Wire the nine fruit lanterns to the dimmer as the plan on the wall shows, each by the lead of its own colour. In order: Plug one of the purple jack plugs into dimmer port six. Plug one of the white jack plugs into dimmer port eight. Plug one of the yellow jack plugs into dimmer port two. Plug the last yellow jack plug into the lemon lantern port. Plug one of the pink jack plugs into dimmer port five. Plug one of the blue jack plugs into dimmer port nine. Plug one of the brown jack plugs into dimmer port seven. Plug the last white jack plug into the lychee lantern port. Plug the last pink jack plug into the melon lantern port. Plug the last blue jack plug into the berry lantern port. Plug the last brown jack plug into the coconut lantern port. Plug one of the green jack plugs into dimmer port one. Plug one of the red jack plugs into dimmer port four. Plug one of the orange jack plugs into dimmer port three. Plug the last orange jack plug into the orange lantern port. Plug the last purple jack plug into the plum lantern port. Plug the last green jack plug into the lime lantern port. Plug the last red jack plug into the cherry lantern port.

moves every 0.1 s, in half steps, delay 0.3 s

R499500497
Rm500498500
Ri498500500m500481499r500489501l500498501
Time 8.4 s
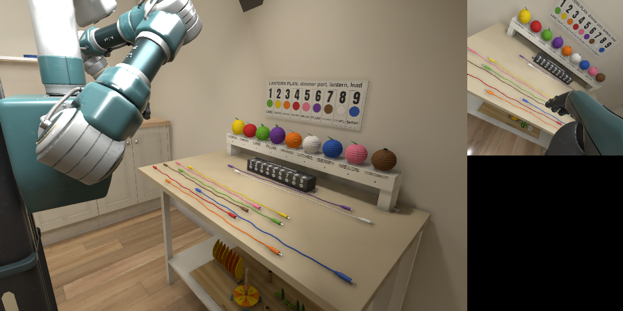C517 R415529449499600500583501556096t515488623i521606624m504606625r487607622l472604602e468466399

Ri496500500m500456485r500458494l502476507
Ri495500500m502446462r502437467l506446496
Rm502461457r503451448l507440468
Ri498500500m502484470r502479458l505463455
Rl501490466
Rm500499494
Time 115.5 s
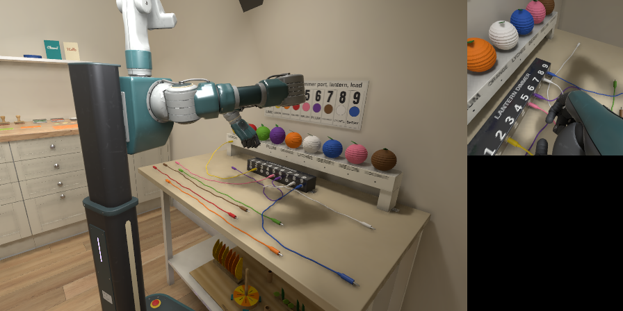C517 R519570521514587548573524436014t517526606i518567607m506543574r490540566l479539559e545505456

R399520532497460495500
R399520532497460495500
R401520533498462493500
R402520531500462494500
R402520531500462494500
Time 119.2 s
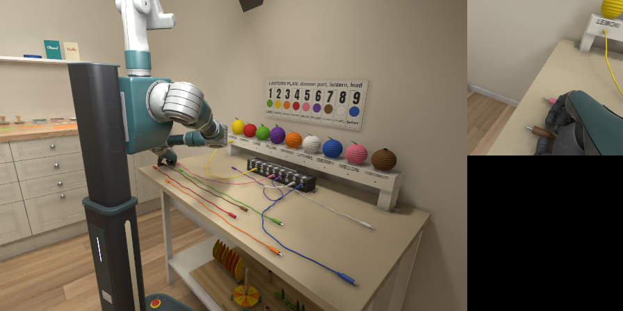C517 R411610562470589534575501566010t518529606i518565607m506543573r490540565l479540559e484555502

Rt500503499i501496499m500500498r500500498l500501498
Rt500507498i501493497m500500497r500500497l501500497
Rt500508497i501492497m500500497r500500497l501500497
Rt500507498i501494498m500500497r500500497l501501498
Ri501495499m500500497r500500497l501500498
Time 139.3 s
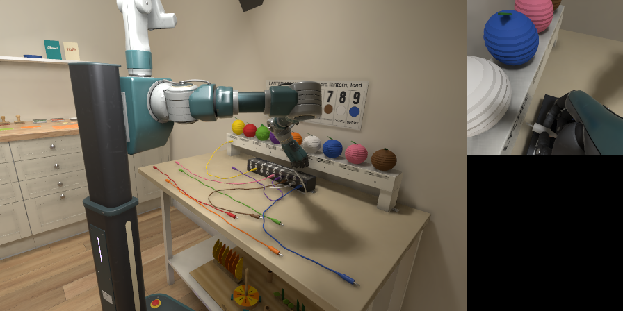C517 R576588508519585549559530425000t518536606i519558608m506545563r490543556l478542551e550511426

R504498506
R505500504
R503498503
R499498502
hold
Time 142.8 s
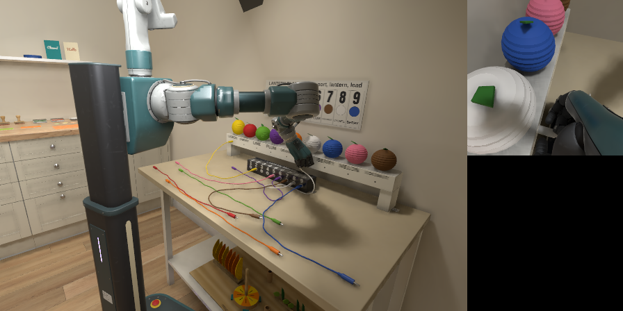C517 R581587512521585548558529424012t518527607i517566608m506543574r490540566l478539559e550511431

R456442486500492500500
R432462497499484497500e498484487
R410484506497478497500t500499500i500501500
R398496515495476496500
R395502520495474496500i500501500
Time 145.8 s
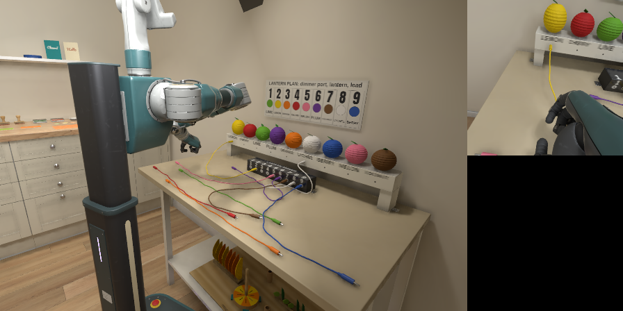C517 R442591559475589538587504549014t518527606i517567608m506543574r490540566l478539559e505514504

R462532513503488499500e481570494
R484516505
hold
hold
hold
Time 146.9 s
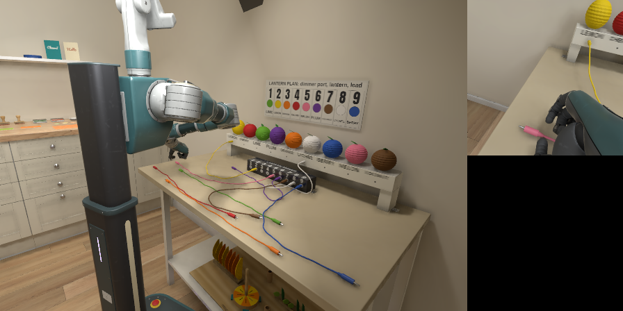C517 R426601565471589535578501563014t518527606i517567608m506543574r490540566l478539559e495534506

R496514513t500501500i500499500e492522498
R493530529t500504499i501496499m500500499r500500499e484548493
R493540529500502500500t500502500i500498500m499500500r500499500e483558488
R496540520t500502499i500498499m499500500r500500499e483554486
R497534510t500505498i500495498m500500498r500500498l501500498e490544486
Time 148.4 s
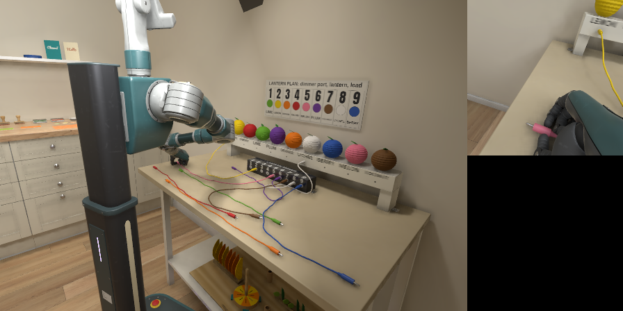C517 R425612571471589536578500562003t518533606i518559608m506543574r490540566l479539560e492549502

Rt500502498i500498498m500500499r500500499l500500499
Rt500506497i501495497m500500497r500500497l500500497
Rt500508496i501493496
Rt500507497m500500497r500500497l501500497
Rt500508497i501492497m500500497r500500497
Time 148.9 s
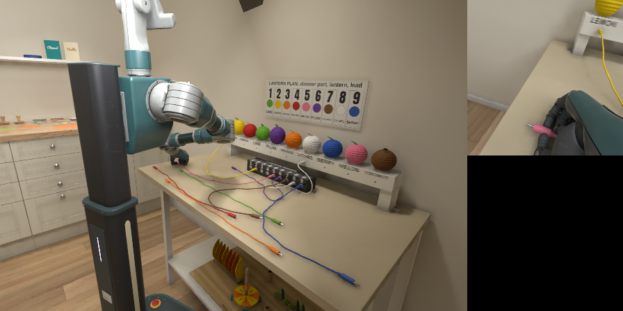C517 R425612571471589536578500562001t518534605i519557607m506543574r490540565l479539559e492549502

Rm500500497l501501498
Rm500500497r500500497l500501498
Rm500500497l500500498
Rm500500497r500501497l500500498
R497496497e501506496
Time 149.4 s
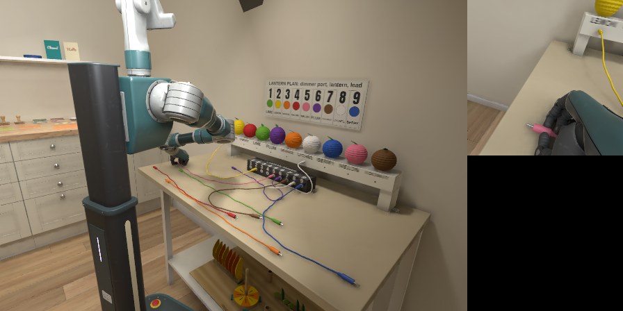C517 R425612571471589536578500562000t518535605i519556607m506543569r490540561l479540555e492549502

R497484497m500500497r500501498l500501498e502514492
R498468499t501507497i501493497m500501498r500501498e505516491
R500458500t501504498i501496498m500501498l500501499e506508494
R506450494500502500500t501503499i501497499m500501499r499501499e513492500
R515438486500504500500r499501500e523478501
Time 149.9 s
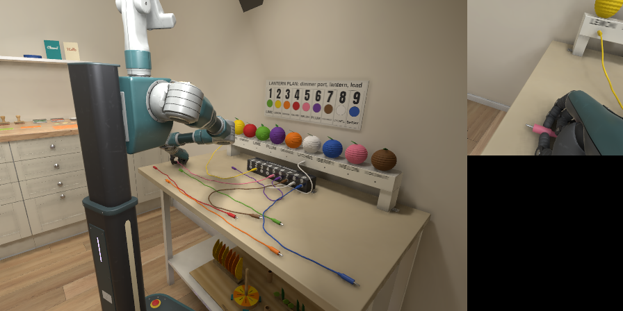C517 R425610571471589535578501562000t518535606i519556607m506543564r490541557l479541552e492550502

R538440474499510502500i500497498e537462502
R561458461497518503500t500505498i500496497r500501500e554456495
R582478449497524503500i501495497e566462484
R591484441497526503500t500507497i501494497e569462476
R593486440497528503500i501493496e571462470
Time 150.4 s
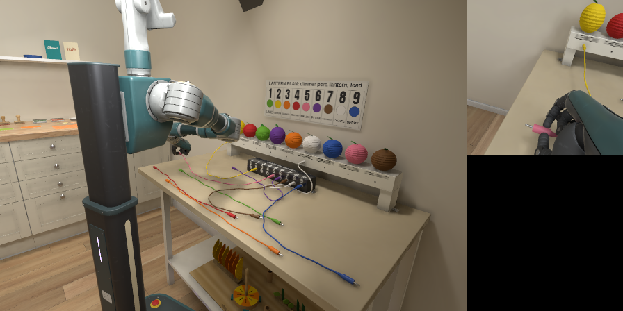C517 R431596568472589537582502558001t518535606i519557608m506545563r490542556l478541551e497547501

R593486440496528505500t501508496i501492496e569470462
R591488439498528506500e567458461
R593486440499528504500t502509496i502491496e565440462
R593486440497528503500i502491495e564450453
R591486441496530505500
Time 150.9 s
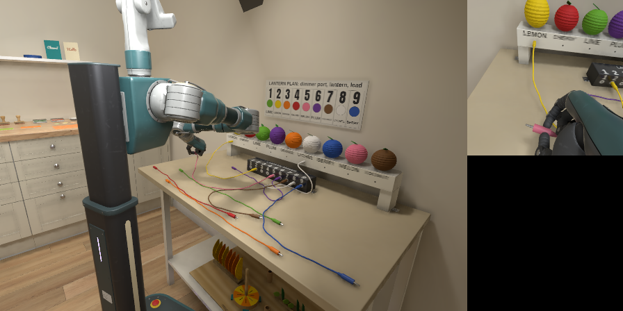C517 R455592553478589541593507536000t517535606i519556608m506545563r490543556l478541551e516537494

R591488439498530506500
R593488440499528504500
R593486442499528504500t501508497i501492496
R590486443499528504500t500505498i500495497r500501499
R589488441501528504500t500504498i500496498
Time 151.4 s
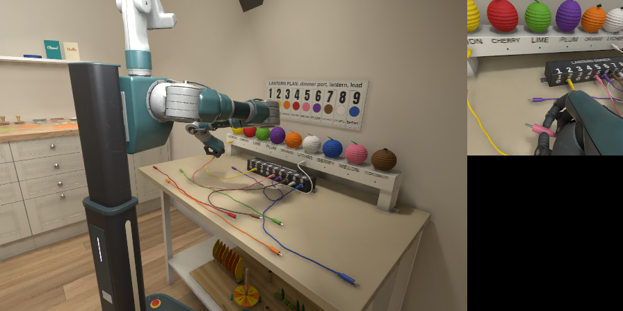C517 R481588537485588545599511511000t518535606i519556608m506545563r490543556l478541551e533528479

R591488441501526504500
R591488441501526504500r500499500
R591488441501526504500
R591490441499526504500
R591492441499524504500
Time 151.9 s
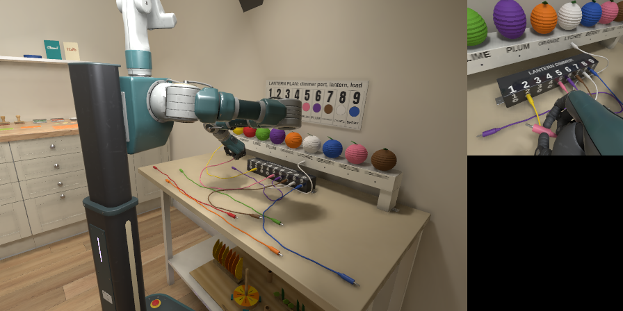C517 R509584520493588548597516484001t518535606i518556608m506545563r490543556l478541551e548524449

R591494441501522503500
R591498441501520503500
R591498441501520503500
R593498442501520503500
R593500442501520503500
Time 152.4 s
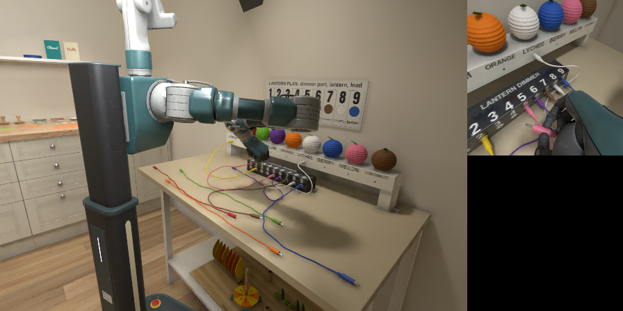C517 R532583506500587549592520465001t518535606i518556608m506545563r490542556l478541551e550521426

R591500441501518503500
R591498441501518503500
R591498441503520503500
R591498441503520503500
R591498441501520503500
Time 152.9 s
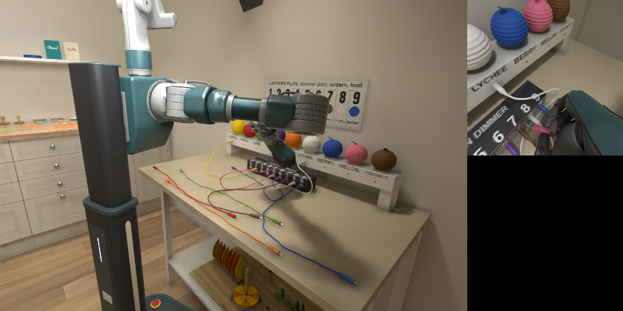C517 R557583490506587549584523450001t518535606i518556608m506545563r490542556l478541551e546518402

R593498442502520501500
R593500442502518501500
R593504448502520501500
R592512463503522503500
R586520482503520503500t501505498i501495497
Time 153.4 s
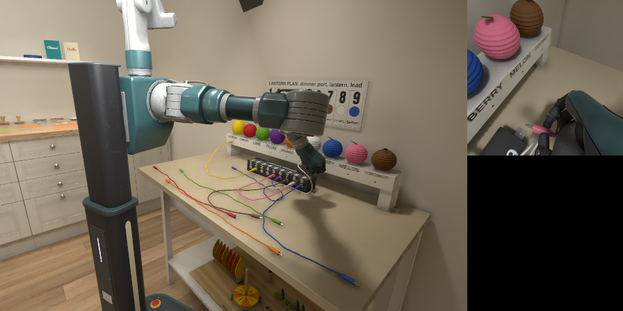C517 R585583473513586549571527435001t518535606i518556608m506545563r490542556l478541551e540516388

R573524496502516501500t501506498i501494497
R549518505501512498500t501507497i501493496r500501500
R523508507t501508497
R506500506t501506497
R501496503t501504498i501496497
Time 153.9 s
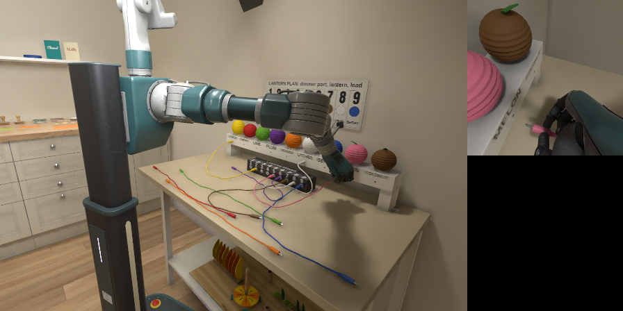C517 R606588468518585549560529426000t518535606i518556608m506545563r490542556l478541551e542517392

hold
R497498501
hold
hold
hold
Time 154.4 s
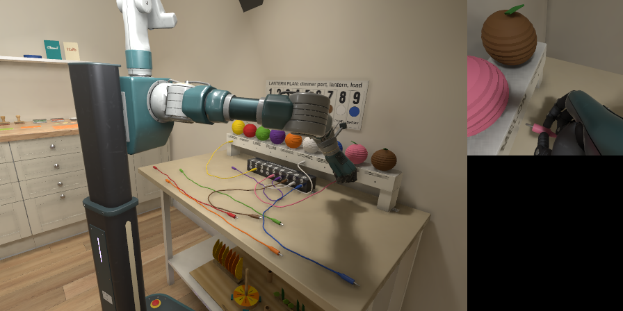C517 R608589470520585548559529425000t519535606i519557608m506545563r490543556l478541551e544517395

hold
hold
R496496501
hold
hold
R496498499
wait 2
R499496502
R503496505
R506496508
R506498508
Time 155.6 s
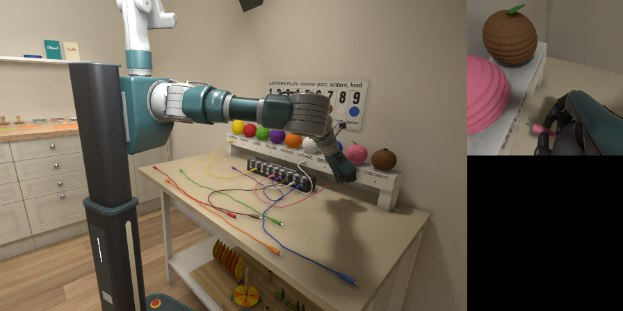C517 R608588470520585548560529425000t519535606i519557608m506545563r490543556l478541551e544517395

R506498506
R504496506
R501496503
R499498502
hold
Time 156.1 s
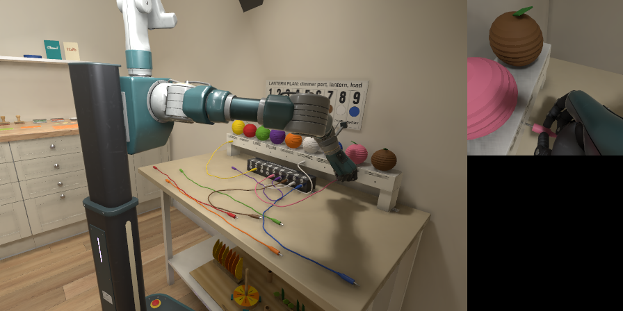C517 R610588472519585548559529425000t519535606i519557608m506545563r490543556l478541551e544518398

hold
R498498499
Rt500505498i501494497m500500501r500499501l500500501
Rt501508496i502491495
R499498502t501511495i502489494
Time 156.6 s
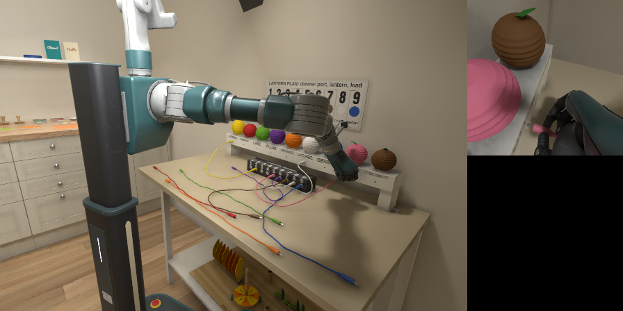C517 R610588472520585548559529425000t518535606i519557608m506545563r490543556l478541551e545518398

R501498503502504501500r499501499l500500499
R503496503502508501500t502513493i503487492m500500499
R505496504500508500500t502515491i503485490e508496515
R506496506500508500500t503518490i504483488
R511494510500510500500t504520488i505481486
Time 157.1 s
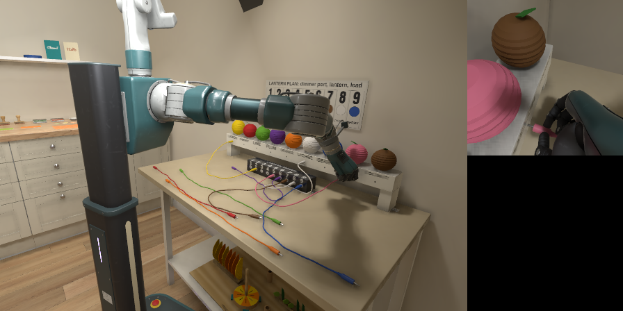C517 R611588472520585548559529424000t518536606i518556608m506545564r490543557l478541552e545518399

R514496515500510500500t504522486i505479484
R517496518500508500500t505523485i505478483
R520498521
R519498519i505478483
Rt506517490i504482488
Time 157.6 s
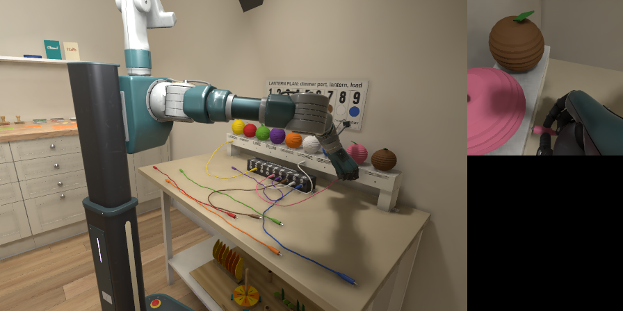C517 R613588473523586546552529420000t515536606i518557608m506545563r489543556l478541551e546518403

R508496509501496498500t502506498i501493497
R506496506501494498500t501499500i500501500
R504498506502492501500t501498500
R499498504500492500500t501497501i500502500
R492498498500492500500t501497501i500502500
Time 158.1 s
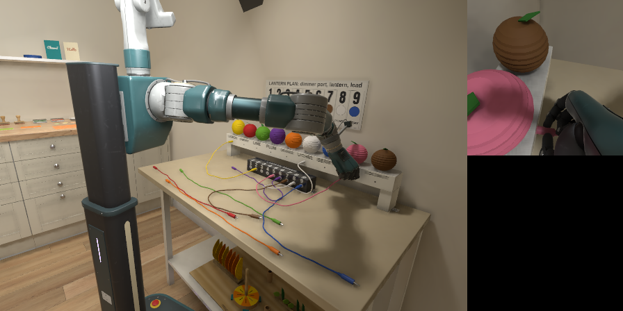C517 R614588475524586546552529420000t512537605i518557608m506545563r489543556l478541551e547518405

R488496492500492500500t501494502i499507500m500500502r500499501l500499501
Rt502495500i499508499m500499506r500500503
R495498496t503496500i499506499m500498507r500499504l501498505
Ri500502500m500499507l501499504
Rt502499500i500499500m500500505r500498506l501498504
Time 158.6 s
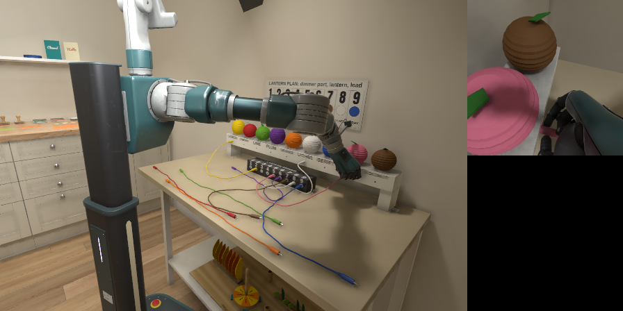C517 R614588475520585548557530423006t513532606i518561608m506544563r489543556l478541551e547518403

R496496499l501499503
R496482494t501500500m500501502r500498503
R494466487r500500502
R488448477500502500500l500501501
R483438467498506499500
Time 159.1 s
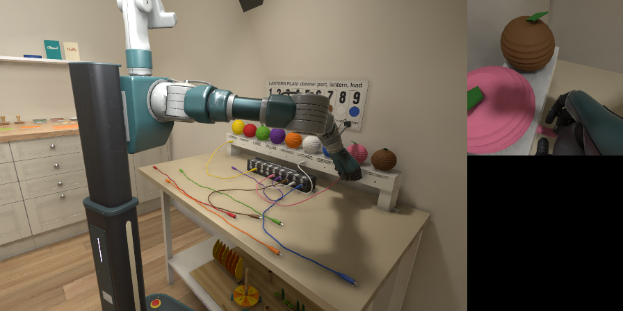C517 R614588475520585548557529424012t517528606i517566608m506543573r490541564l478538557e546518402

R476450452497516497500l500501501
R467470439497524497500t500498500i500502500
R462488429495530496500
R460496424494534498500t500499500i500501500
R460504422494536498500e481502462
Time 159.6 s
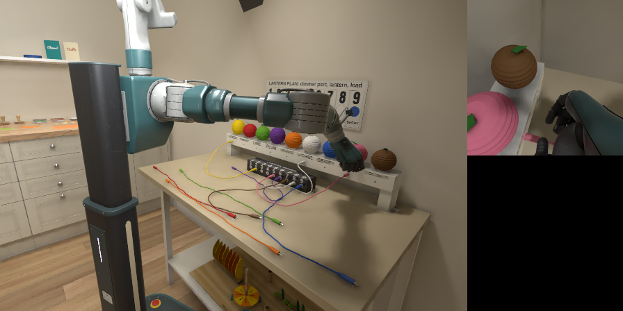C517 R611576467524586546553528420012t517528606i517566608m506544574r490541566l478539559e543516395

R460510422492536498500e481504467
R458514421492536499500
R458516423494536500500
R458518423494536500500
R460520424492536499500
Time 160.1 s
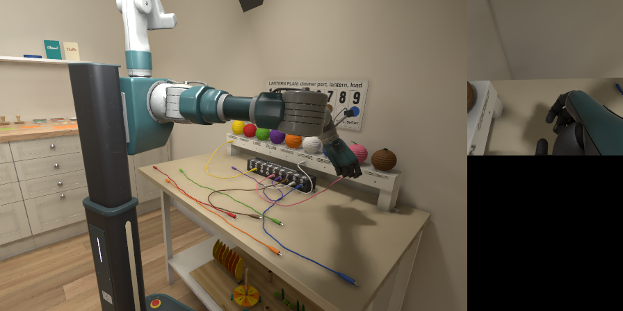C517 R602575447538587532527522406015t517526606i517568608m506544574r490541566l478539559e538515384

R460520424492536499500
R460518422491534501500
R460518422493534502500
R460518424493536502500
R460518424493536502500e478516472
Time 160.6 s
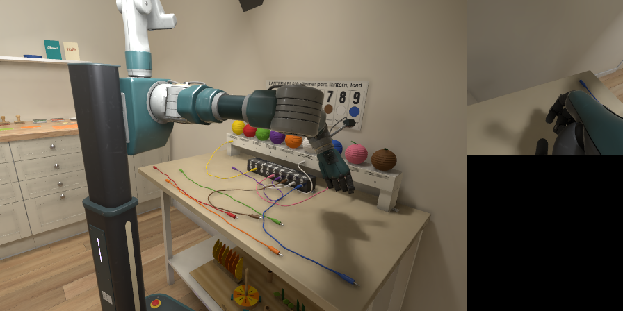C517 R592580426546588512495516401014t517526606i517568608m506544574r490541566l478539559e532513376

R460518422492536504500e476522471
R460520424494536504500
R460520424492536504500
R460524424492536504500
R462530422494534504500e482498484
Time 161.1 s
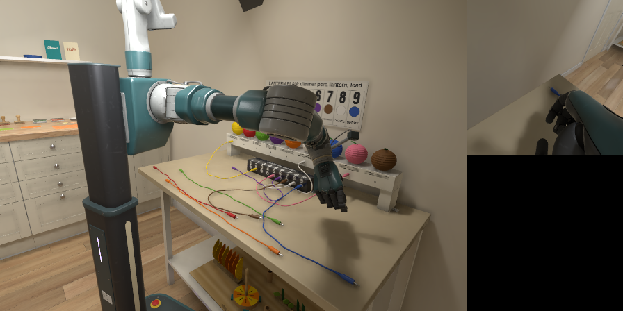C517 R582585404546589491463510407014t517526606i517568608m506544574r490541566l478539559e526514369

R463538425494534504500e484506484
R466544430495532503500
R471544442497528503500
R476538457497522503500
R487522477
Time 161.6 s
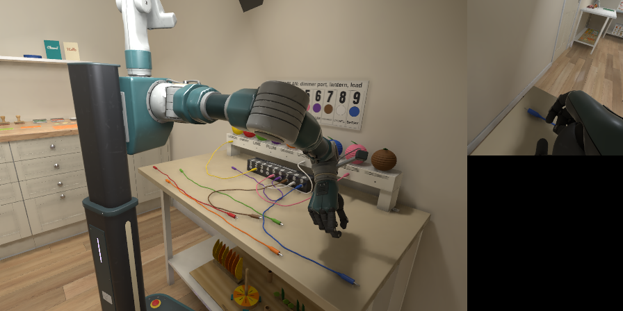C517 R571593382536589473436503424014t517526606i517568608m506544574r490541566l478539559e520513364

R494506494499504502500
hold
hold
hold
hold
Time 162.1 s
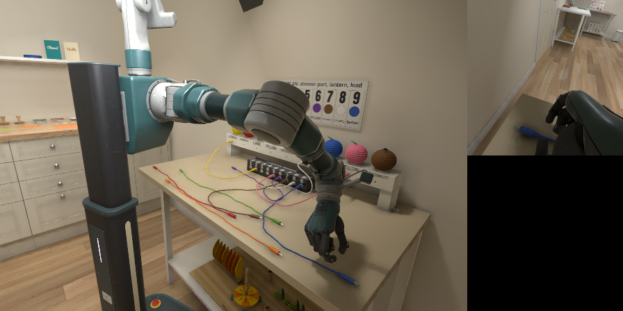C517 R566601372530589465424500435014t517526606i517568608m506544574r490541566l478539559e520513364

R499500502
R501500504
hold
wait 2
R504514482500498500500t500503500i500497500
R511530468500496500500t500502500i500498500
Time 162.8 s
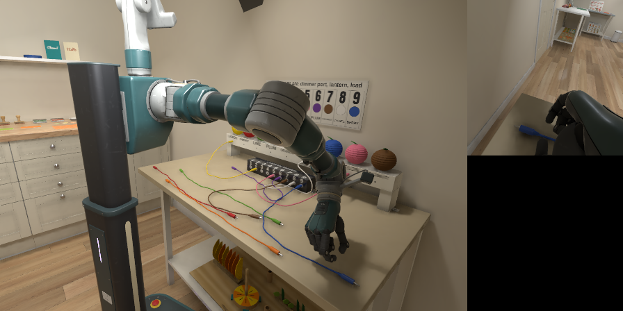C517 R567601373529589465424500435014t517526606i517568608m506544574r490541566l478539559e520513364

R513538466500496500500t501505498i501496498m500500498r500500498l501500499
R510540476501496498500t500499500i500499500m499500500r500499500l501500500e513510511
R504534487t500502499i500497499m500500499r500500499e515512511
R499524496t500499501i500500501m500500501r500500501l500500501e515508511
R498512499t500501500i500498500e511504510
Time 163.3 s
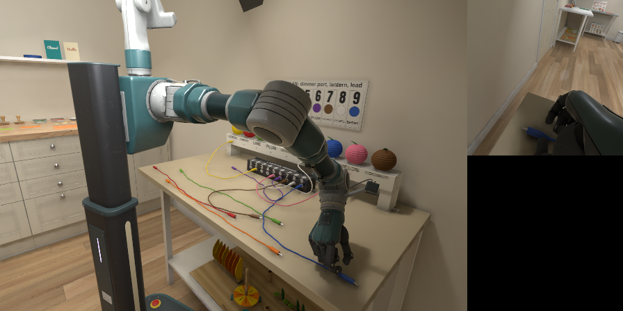C517 R569606367530589466425499434011t517529606i518565607m507544573r490541565l478539559e522513365

Rt500500501i500501501e506504506
Rm500500501
Rt500502501i500498501
Rt500504501i500496501
hold
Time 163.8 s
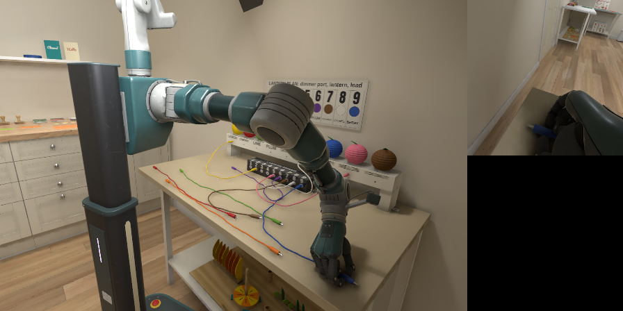C517 R569612365531589466426500433009t518530606i518563607m506544574r490540566l478539559e523515367

Rt499504500i500495500
Ri500495500
Rt499502500
Rt499499499i500499499
Rt500503498i501496498m500500498r500500498l501500498
Rt500507496i501493496m500500497r500500497
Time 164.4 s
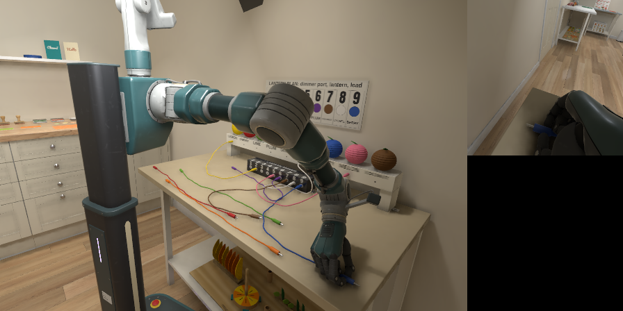C517 R569611365531589466426500433002t518534606i518558608m506544574r490540566l478539559e523515367

Rm500500497l501500497
Rt500508497i501493497m500500497r500500497
Rm500500497r500500497l501500498
Ri501492497m500500497l500500498
Rt500508497m500500497r500500497l500500498
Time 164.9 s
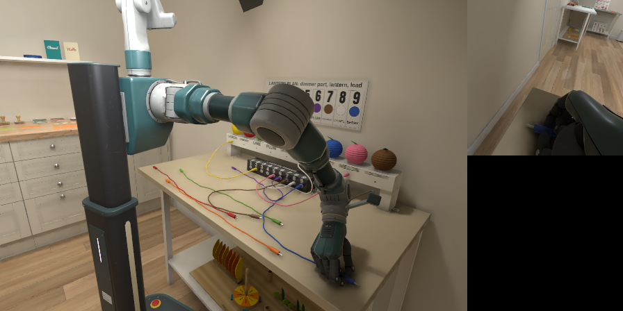C517 R569612365531589466426500433000t518535605i519557606m506544571r490540563l479539557e523515367

hold
R497500503t501509496m500500497r500501497l500501498
R497490503
R499476504m500500497r500501498l500501498
R497462501t500507497i501493497m500501498r500501498
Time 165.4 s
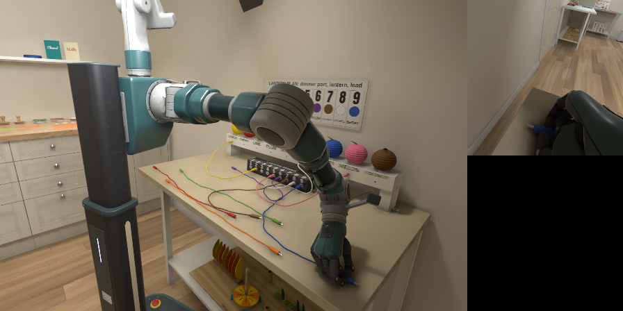C517 R569612365531589466426500433000t518535606i519556607m507544567r490540559l479539554e523515367

R497454501t500504498i501496498m500501498l500501499
R499442510500494500500t500503498i501497498r500501499e480496483
R503434524500488500500r500501500e476494482
R505446548501480496500e490492492
R509466568504472495500t501505498i501495498e503496503
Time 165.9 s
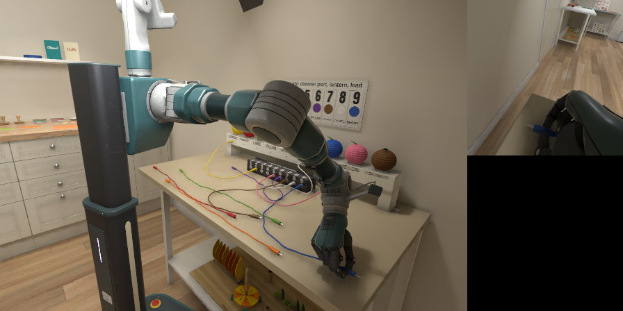C517 R569605366531589467426500433000t518535606i519556608m507545563r490542556l478541551e520513364

R511476582506466496500t501506497i501494497e510500508
R512480586506464496500t500503499i500497499e517502514
R512480586506462496500m500500501e517504514
R512480586506462496500
R512478586508464496500t501504498
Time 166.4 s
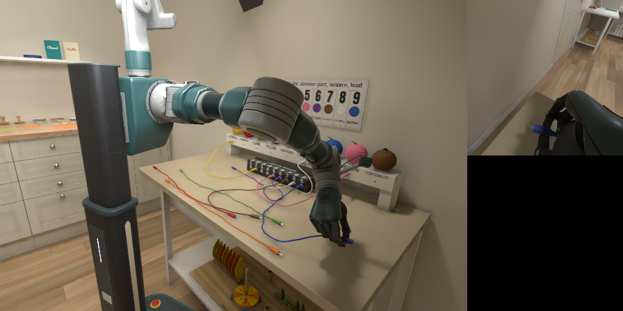C517 R572593379539589476442504419001t518535606i519556607m507545563r490542556l478541551e517512361

R512480586507464498500t501505498i501496498
R512482586507462498500
R513482584507462498500e517508514
R511482588509462499500
R513482590509464499500
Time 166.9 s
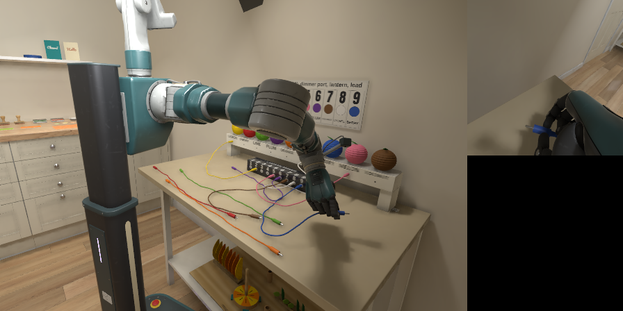C517 R576588403546589497472511405001t518535606i519557608m507545563r490542556l478541551e522512365

R515486597506464500500
R515490602506464500500
R516492604508464501500
R516494606508466501500
R516498606506466502500
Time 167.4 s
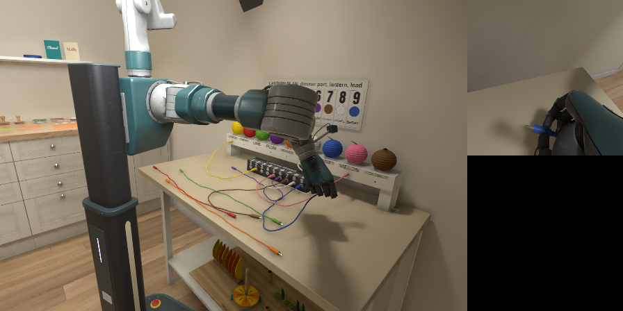C517 R580584428544588518506517402001t518535606i519557608m507545563r490542556l478541551e529513372

R516498606506468502500
R516498606508468502500
R516500604508468502500t501506498i500494497
R518508600506470502500t501507497e529506560
R517516596506474502500i501493496m500500499e528504564
